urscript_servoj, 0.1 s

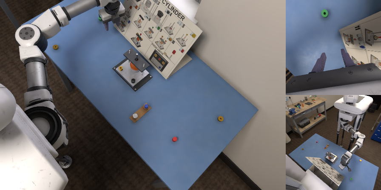R joints -68 96 87 78 89 93 94, 770 307 102, 2 7 -100, 97 -23 0, 49. Torso joints 631. Base. Camera 304 -289 1021, 32 23 -92, 72 -69 8
servoj([-1.1878, 1.6684, 1.5246, 1.3557, 1.5562, 1.6303, 1.6326])
rq_move(142)
set_torso([0.631])
set_base([0.000, 0.000, 0.0000])

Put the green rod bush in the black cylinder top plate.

servoj([-1.1615, 1.6537, 1.5497, 1.1853, 1.5905, 1.5932, 1.8299])
rq_move(151)
set_base([0.000, 0.000, 0.0002])
